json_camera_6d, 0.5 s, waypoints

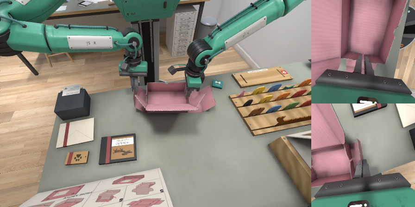R -92 -67 660, -2 78 63, -100 -2 -1, 1. L 146 -49 672, -3 60 80, 2 -80 60, 9. Base. Camera 579, -2 -59 -80
{"right": {"position": [-0.092, -0.067, 0.660], "rotation": [-0.002, 0.628, -0.779, -1.000, -0.019, -0.012], "gripper": 0.001}, "left": {"position": [0.146, -0.049, 0.672], "rotation": [-0.999, -0.032, -0.014, 0.017, -0.801, 0.599], "gripper": 0.009}, "base": [0.000, 0.000, 0.000]}

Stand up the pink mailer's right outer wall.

{"right": {"position": [-0.029, -0.079, 0.640], "rotation": [0.054, 0.630, -0.775, -0.961, -0.178, -0.211], "gripper": 0.000}, "left": {"position": [0.147, -0.042, 0.684], "rotation": [-0.999, -0.032, -0.017, 0.016, -0.807, 0.590], "gripper": 0.013}, "base": [0.000, -0.001, 0.000]}
